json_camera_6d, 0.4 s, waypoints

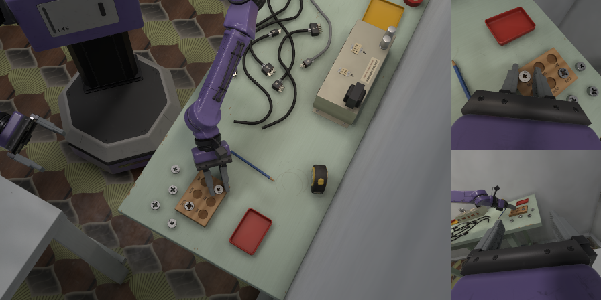R -443 -1 1317, 90 43 -9, -44 87 -22, 94. L -18 102 1400, 19 91 37, -96 25 -12, 31. Camera 1368, 1 -38 -92
{"right": {"position": [-0.443, -0.001, 1.317], "rotation": [0.016, -0.237, -0.971, -0.442, 0.870, -0.220], "gripper": 0.094}, "left": {"position": [-0.018, 0.102, 1.400], "rotation": [0.203, 0.331, -0.921, -0.960, 0.251, -0.122], "gripper": 0.031}}

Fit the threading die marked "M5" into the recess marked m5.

{"right": {"position": [-0.443, -0.001, 1.317], "rotation": [0.016, -0.237, -0.971, -0.442, 0.870, -0.220], "gripper": 0.094}, "left": {"position": [-0.022, 0.101, 1.389], "rotation": [0.180, 0.355, -0.917, -0.970, 0.221, -0.105], "gripper": 0.031}}
